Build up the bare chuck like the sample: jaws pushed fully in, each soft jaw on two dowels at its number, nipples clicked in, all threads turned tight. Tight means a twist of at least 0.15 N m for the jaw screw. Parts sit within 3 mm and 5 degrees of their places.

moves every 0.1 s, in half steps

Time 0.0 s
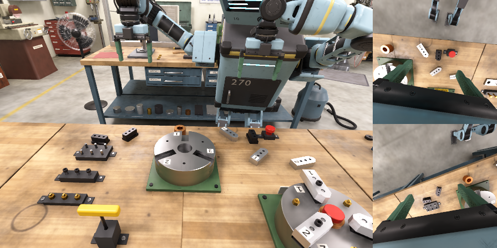C532 R450552445501600501598500482110e456511521 L564557417500600501598500482110e639515403

hold
Le497510495
Le492528487
Le486536484
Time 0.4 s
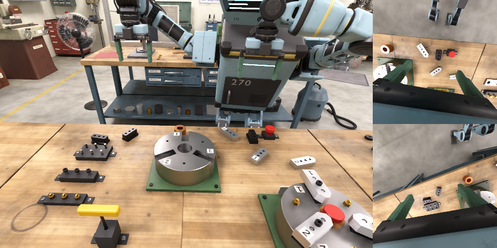C532 R450552445501600501598500482110e456511521 L564557417500600501598500482110e638518402

hold
hold
hold
hold
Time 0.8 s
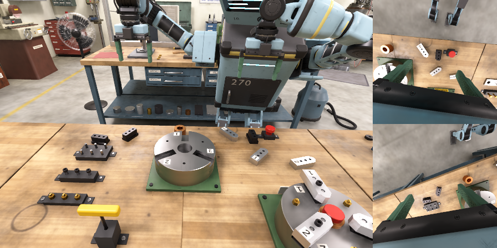C532 R450552445501600501598500482110e456511521 L564557417500600500598500482110e637521401

B500498501
B500494502
B501490503
B501486505
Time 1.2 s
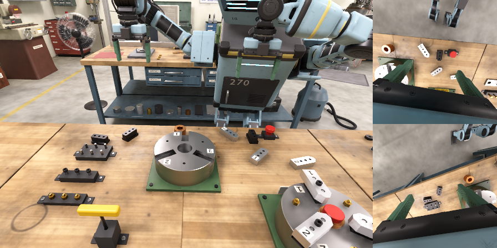C532 R448552445500600501599500483110e454511520 L561557417500600500598500483110e635521401

B501483506
B502480507
B502476508
B502473510
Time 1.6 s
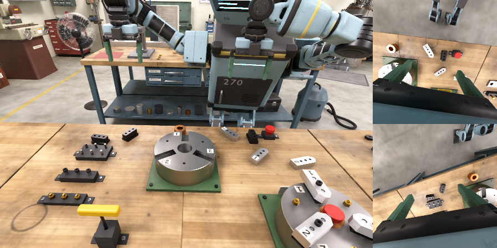C532 R440552442500600501599500485110e445511518 L554557418500600501599500485110e629521403

B502471511
B503469511
B503468511
B503466512
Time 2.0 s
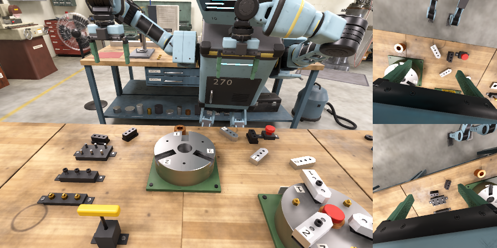C532 R428552438500600501599500489110e431511514 L543557418500600501599500488110e618521406

B503464513
B503463513
B503462513
B503462514
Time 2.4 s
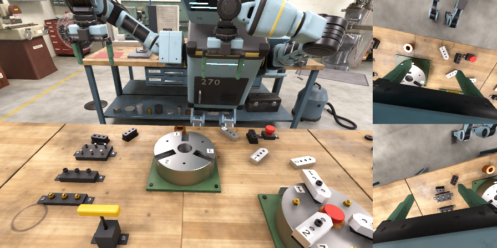C532 R416552434500600501600500492110e414511509 L531557417500600500600500492110e606521408

B503462514
B503463513
B503464513
B503465513
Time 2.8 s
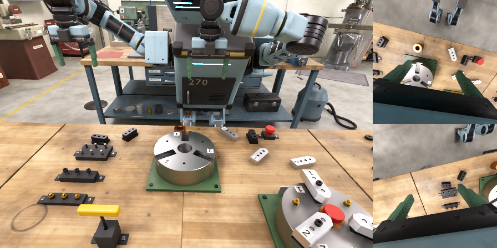C532 R401552428500600501600500497110e397511504 L517557417500600500600500497110e593521411

B503466512
B503468511
B503471510
B502474509
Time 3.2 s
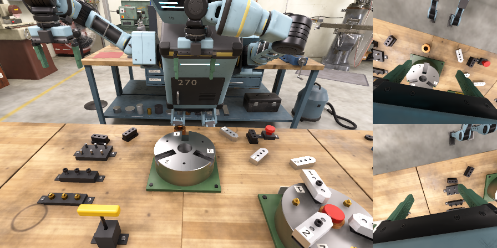C532 R390552422501600501600499500110e383511498 L506557415500600500600500500110e583521412

B502476508
B502479508
B501482507
B501486505
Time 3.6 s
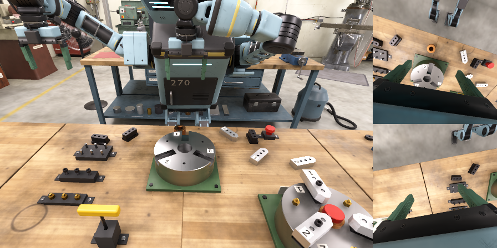C532 R383552419501600501600499503110e374511494 L499557414500600501600500502110e575521413

B501489503
B500493502
hold
hold
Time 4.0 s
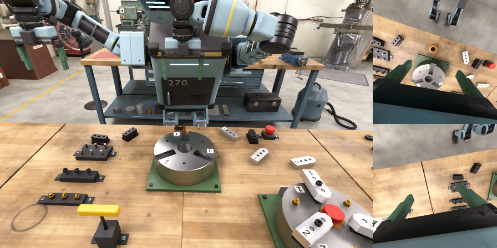C532 R381552418501600501600499503110e371511493 L497557414500600500600500503110e573521413

hold
hold
hold
hold
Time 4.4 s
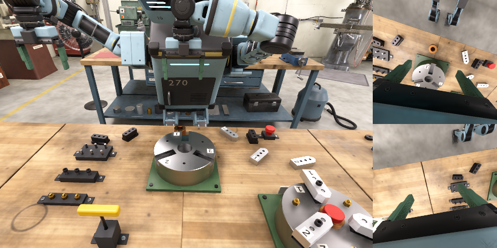C532 R381552418500600501600500503110e371511493 L497557414500600500600500503110e573521413

hold
L514502498500496500500
L533506497500492500500
L563514495500486500500
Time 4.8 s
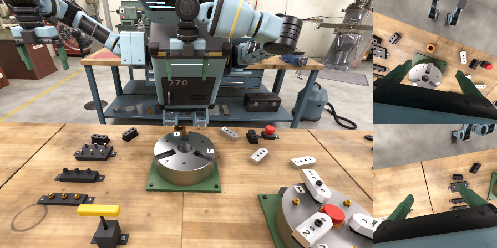C532 R381552418500600501600499503110e371511493 L502558414500600500600500507110e576521413

L590518492500480500500
L611522489500476500500e608522519
L621524489500472500500e617520532
L623526489500472500500
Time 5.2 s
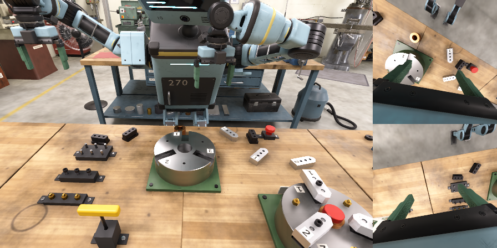C532 R381552418501600501600499503110e371511493 L527563411499600500596501526110e599526418

L623526489500472498500
L623526487502472498500
L623524487502472498500e598534566
L625524489500472498500e594530578
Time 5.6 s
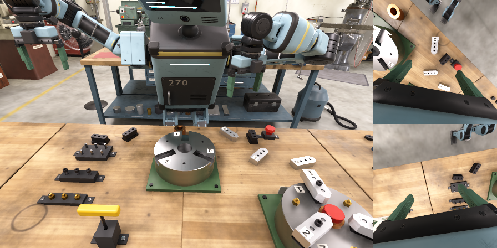C532 R381552418501600501600499503110e371511493 L554569408499600501589500546110e623534430

L625524489500472500500
L623526489500472500500
L621526489500472498500
L613524489500474498500
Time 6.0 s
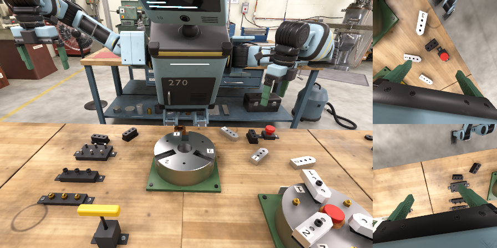C532 R381552418501600501600499503110e371511493 L581575406499600500577501564110e639543448

L596522491500478498500
L563524495500486498500
L529524496500492498500
L508516497
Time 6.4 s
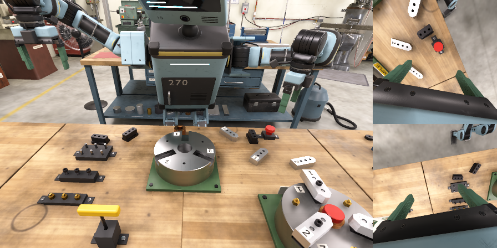C532 R381552418500600501600500503110e371511493 L593580405499600501570500571110e644547458

hold
hold
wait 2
R500504500500502498500
R500508500499504496500
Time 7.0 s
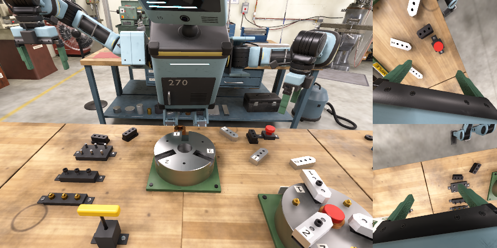C532 R381552418501600501600499503110e371511493 L593580405500600500570500571110e644547458

R500512500499504494500e490520503
R500518500499506492500e484528500 Le501494504
R500524498498510488500e482534501
R503528496498510486500e480540501
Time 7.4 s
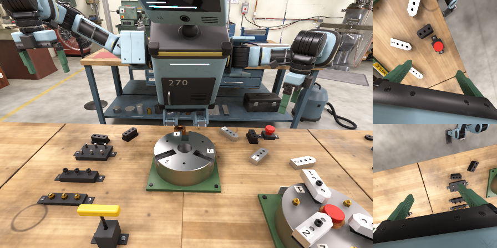C532 R381556418508600499600492497110e368517493 L593580405500600500570500571110e644546458

R509532493498510484500e477548495
R514536490499512482500e477552493
R520540487499512480500e476562485
R527542482501512480500e476568481
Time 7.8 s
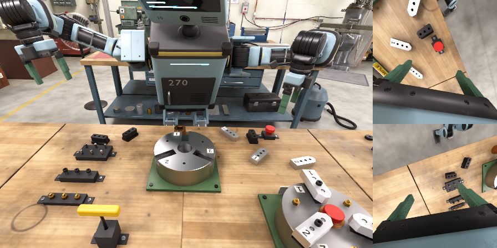C532 R384564416521598497597479489110e362529492 L593580405500600501570500571110e644547458

R535542479503510478500e480568473
R546542474503508476500e483570465
R557538468503506478500e488568458 L500500500
R569534465505504478500e492568444
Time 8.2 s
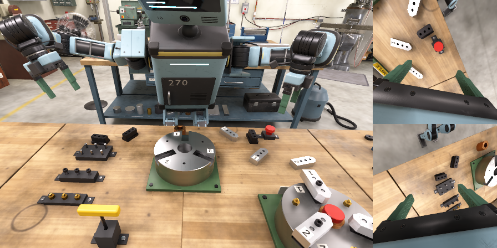C532 R393572411535593497592465483110e359544484 L593580405500600500570500571110e644547458

R580530465507502479500
R588520462506500483500
R598516465508498485500e511552419
R607506469508494487500e520534418
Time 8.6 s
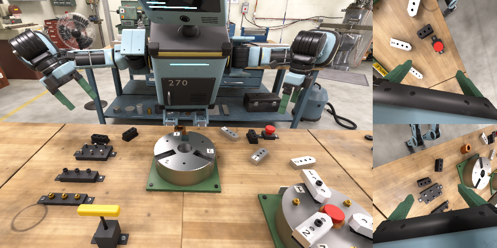C532 R413578402549587502586452480110e360558468 L593580405500600501570500571110e644547458

R619496470507492491500e530524403
R620494476509490495500e536518404
R617488486508490499500e544506405
R616484494505490505500e547494410
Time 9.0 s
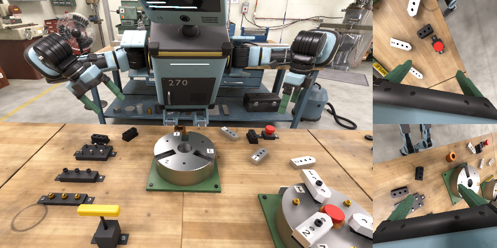C532 R440576397551585512585451483110e368562446 L593580405500600501570500571110e644546458

R613482502503490508500e555482411
R609480511503488510500e560474416
R603480516500490514500e563462424
R594484521498492518500e566452432
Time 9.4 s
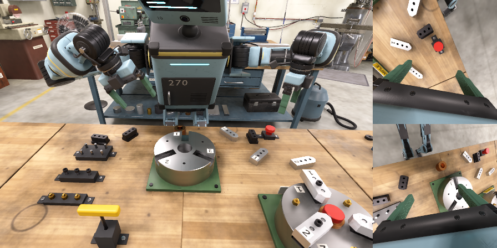C532 R461573399544588517590458488110e381556427 L593580405500600501570500571110e644546458

R585486526495492520500e565448442
R577490529495494520500e565448451
R569492530493496519500e566446459
R559496528491498521500e565444469
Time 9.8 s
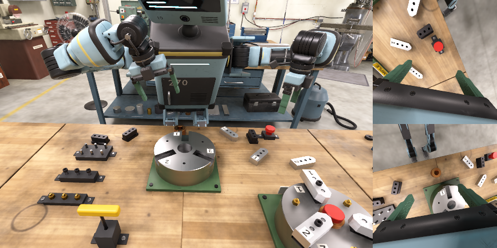C532 R479570405528595515596472494110e396544416 L593580405500600501570500571110e644546458

R549500527491498521500e558448476
R541502524491498519500e557452482
R535502521490500517500e550452489
R528504518490500515500e546460492
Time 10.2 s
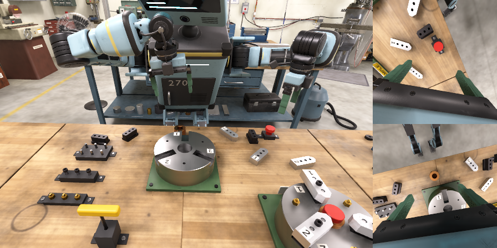C532 R491570411511599507599489497110e409533412 L593580405500600501570500571110e644547458

R522504517492500513500e539466495
R516504512492502511500e533470498
R511502510493502509500e526476500
R507502507495500507500e518482501
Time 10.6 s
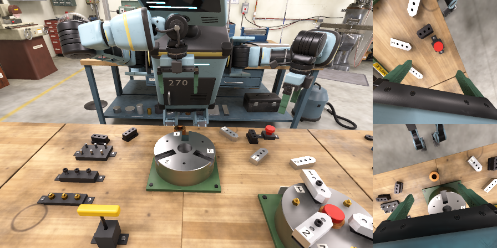C532 R494571414502600501600498496110e416526411 L593580405500600501570500571110e644547458

R506502503
hold
R500500500
hold
hold
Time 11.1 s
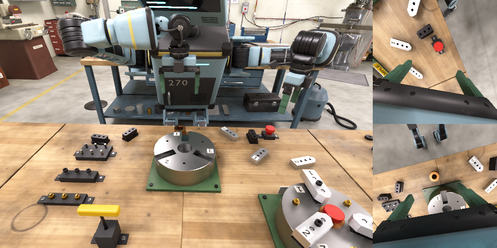C532 R495571414500600500600500496110e418525411 L593580405500600501570500571110e644547458

R500510500500500500460
R500526500500498500460
R500550500500492502464
R498570502500490502500
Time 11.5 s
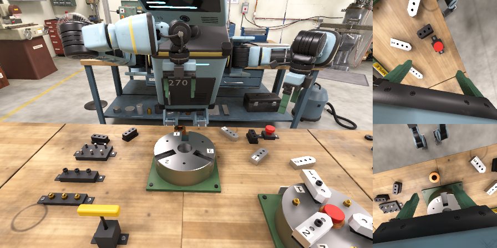C532 R495575414500600500600500498083e418528410 L593580405500600500570500571110e644547458

R500590502500488500500
R500602500502488500500
R500594500502490500500e500548488
R500578500500494500500e501534492
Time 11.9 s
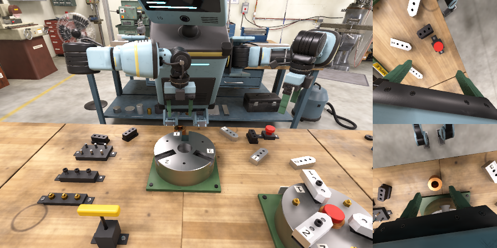C532 R495598415499600501600501508069e418539407 L593580405500600500570500571110e644547458

R500554502
R500534502
hold
R498504500
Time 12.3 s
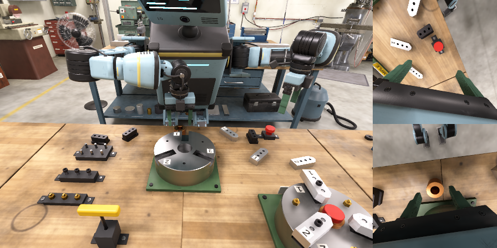C532 R495606415499600501600501509069e418544406 L593580405500600500570500571110e644547458

hold
R500500500
hold
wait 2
R500510498
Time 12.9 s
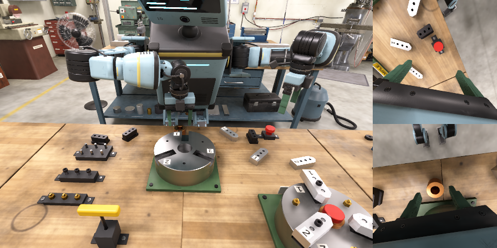C532 R494606415499600501600501509069e418544406 L593580405500600500570500571110e644547458

R501522496
R500528498
R500526498
R500514498
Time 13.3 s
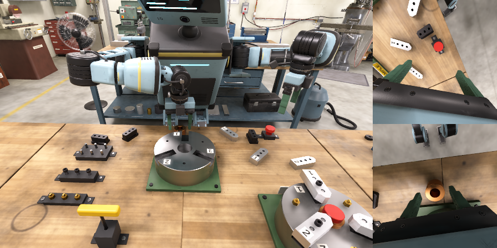C532 R495611414499600501600501509069e418547405 L593580405500600501570500571110e644547458

R500504500
hold
R500500500500498500460
R500500500500498500460
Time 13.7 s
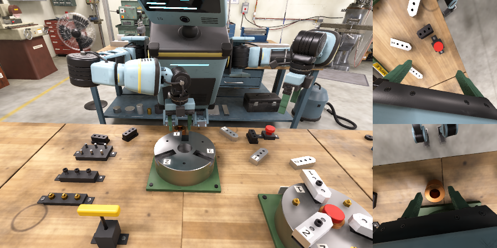C532 R495612414499600501600501509057e418547405 L593580405500600500570500571110e644547458

R500500500500500500460
R500500500500500500460
R500500500500500500490
R500500500500500500490
R500500500500500500490
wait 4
R500488500
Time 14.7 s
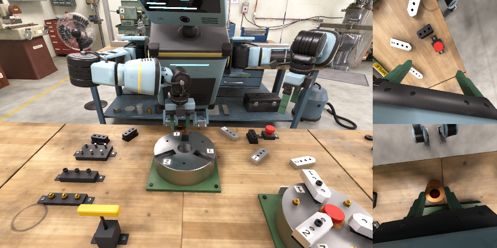C532 R495612414499600501600501509047e419547405 L593580405500600500570500571110e644547458

R500472500
R500442500
R501416494
R504408470
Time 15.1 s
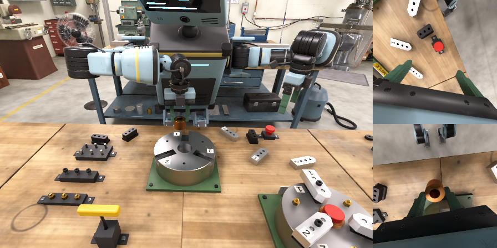C532 R495598413499600501600501509047e418542406 L593580405500600500570500571110e644547458

R506418440e501456508
R508446410
R511472392
R512486387
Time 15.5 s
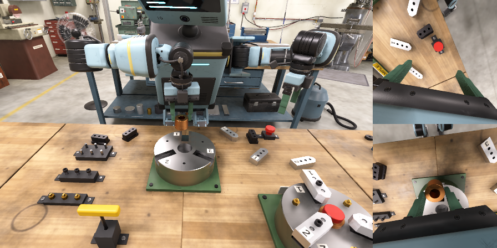C532 R497588393499600501600501509047e420537407 L593580405500600501570500571110e644547458

R512488387
R510496398e538506491
R508504416e535504493
R505514450e523506495
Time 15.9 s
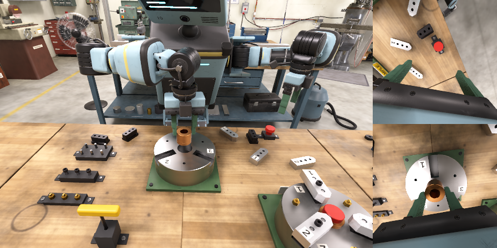C532 R499588372499600501600501509047e429538404 L593580405500600500570500571110e644547458

R503520480
R501514494
hold
hold
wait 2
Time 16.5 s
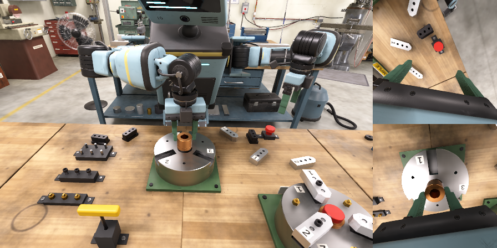C532 R499591371499600501600501509047e430540404 L593580405500600501570500571110e644547458

hold
hold
R500500500
R502502498
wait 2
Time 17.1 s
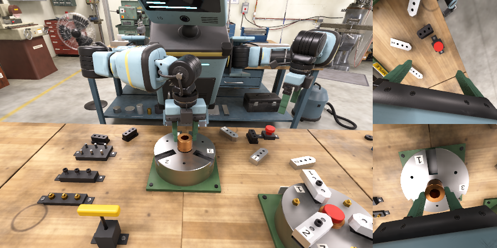C532 R500592371499600501600501509047e430540404 L593580405500600501570500571110e644547458

R500500500
R500506500
R500508502
R500508502
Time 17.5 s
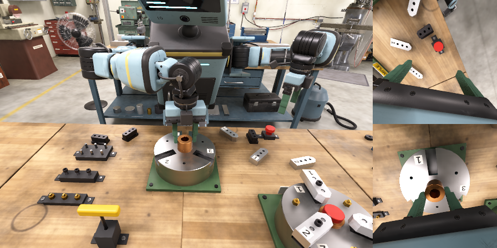C532 R500593371499600501600501509047e430541404 L593580405500600501570500571110e644547458

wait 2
R500496500
hold
R500498500
R500506500
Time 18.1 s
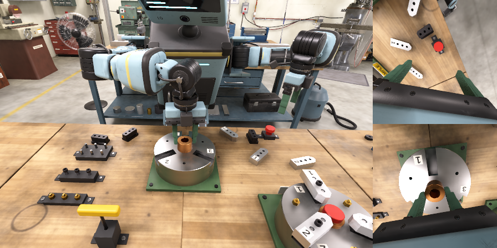C532 R500594371499600501600501509047e430542404 L593580405500600501570500571110e644547458

R500514500
R500520500
R500520500
R500514502
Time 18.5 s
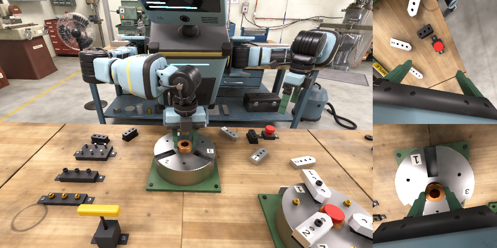C532 R500599371499600501600501509047e430544403 L593580405500600501570500571110e644547458

R500504500
R500500500
hold
hold
R500500502500500500511
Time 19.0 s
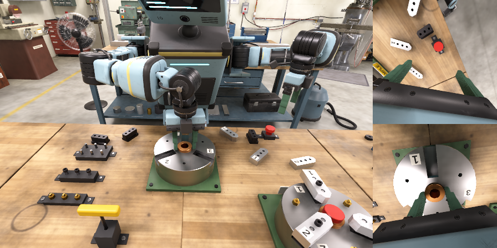C532 R499600371499600501600501509047e430545403 L593580405500600501570500571110e644547458

hold
hold
R500502500
R500494500
R500482500
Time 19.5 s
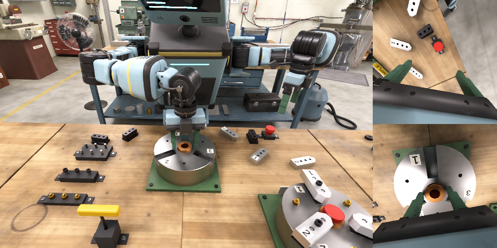C532 R499600371499600501600501509058e430545403 L593580405500600501570500571110e644547458

R489476509500484500488
R466478524500458500500e462482509
R444488539500432500500
R428500551500412500500
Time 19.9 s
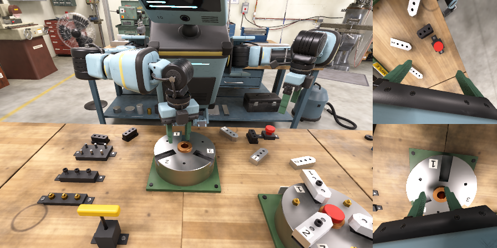C532 R493595376499600500592501539046e422542405 L593580405500600500570500571110e645546458

R421512558500402500500
R421512558500398500500e413514532
R421512558502398500500e414512538
R421512558502398500500e415512545
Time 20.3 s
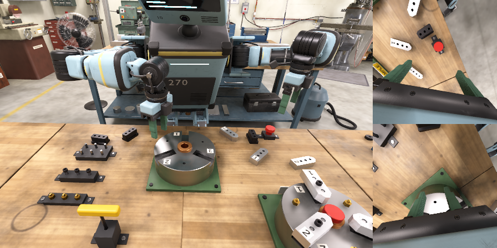C532 R475598388499600500540500592046e402545412 L593580405500600500570500571110e644547458

R421514560500398500500e420514549
R421514558500400500500e422516556
R419514557502400500500e425516562
R419510557502398502500e424512570
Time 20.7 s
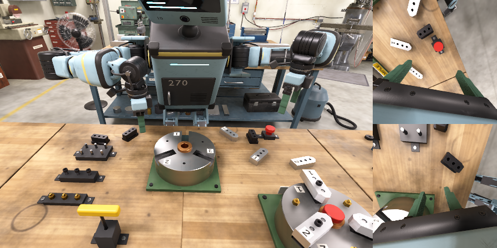C532 R458600401500600500464500593046e384549425 L593580405500600500570500571110e644547458

R426518554500406502500
R437530546500420500500
R457534530502444500500
R480532515502472500500
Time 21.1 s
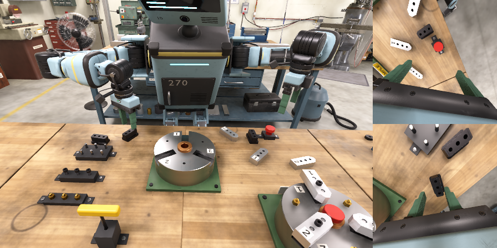C532 R444606411500600500418500557046e372553439 L593580405500600500570500571110e644547458

R495524505500490500500
hold
hold
hold
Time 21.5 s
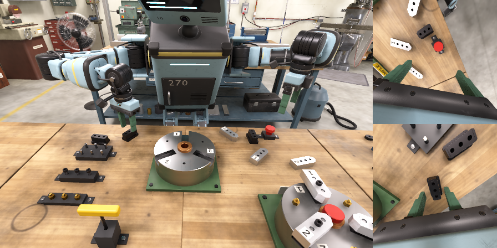C532 R444609412500600500415500553046e371554440 L593580405500600500570500571110e644547458

hold
hold
R500510500
R500520500500502502500
R500524500
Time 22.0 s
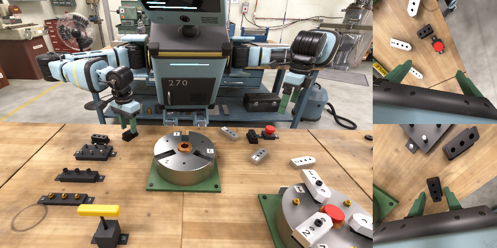C532 R444612412499600500416499554046e372555439 L593580405500600500570500571110e644547458

R500522502
R500514502
hold
hold
R500500500500500500460
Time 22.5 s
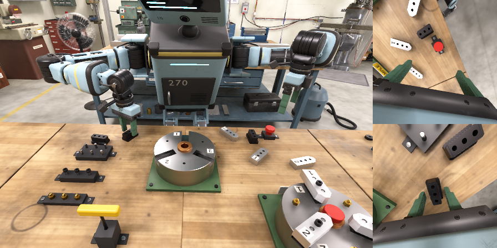C532 R444614412499600500416499554046e372557439 L593580405500600500570500571110e644547458

R500500500500500500460
R500500500500500500460
R500500500500500500471
hold
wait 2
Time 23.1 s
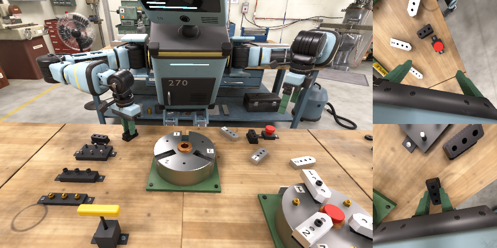C532 R444614412499600500416499554024e372557439 L593580405500600500570500571110e644547458

hold
R500488500
R500470500
R502442498e498472500
R512424500500498500500e505462491
